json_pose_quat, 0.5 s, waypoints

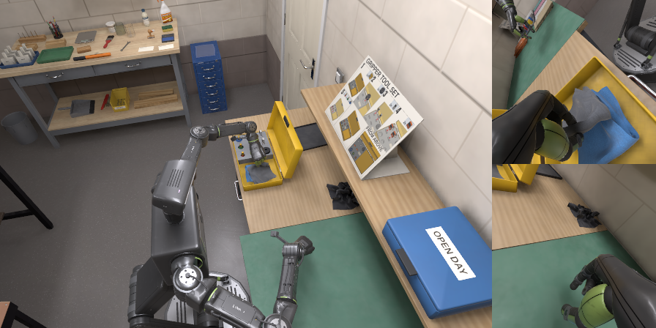R 481 -55 100, -9 11 -99, 81 58 0, 14, tips 15 26 124, 15 67 125, 7 44 74, -10 40 66, -21 39 60. L 426 521 63, 17 4 -98, -2 100 4, 0, tips 16 -38 123, 17 -54 123, 7 -45 63, -10 -43 56, -22 -42 51. Base. Camera 207 -699 1397, 8 68 -73, 98 -18 -6
{"right": {"position": [0.481, -0.055, 0.100], "rotation": [0.064, -0.456, -0.887, -0.030], "gripper": 0.014, "thumb": [0.015, 0.026, 0.124], "index": [0.015, 0.067, 0.125], "middle": [0.007, 0.044, 0.074], "ring": [-0.010, 0.040, 0.066], "little": [-0.021, 0.039, 0.060]}, "left": {"position": [0.426, 0.521, 0.063], "rotation": [0.085, -0.010, 0.996, 0.021], "gripper": 0.000, "thumb": [0.016, -0.038, 0.123], "index": [0.017, -0.054, 0.123], "middle": [0.007, -0.045, 0.063], "ring": [-0.010, -0.043, 0.056], "little": [-0.022, -0.042, 0.051]}, "base": [0.000, 0.000, 0.000]}

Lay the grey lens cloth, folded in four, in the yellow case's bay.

{"right": {"position": [0.481, -0.055, 0.101], "middle": [0.006, 0.043, 0.074]}, "left": {"position": [0.426, 0.542, 0.041], "rotation": [0.088, -0.006, 0.996, 0.027], "thumb": [0.017, -0.047, 0.120], "index": [0.018, -0.046, 0.120], "ring": [-0.011, -0.042, 0.056]}}
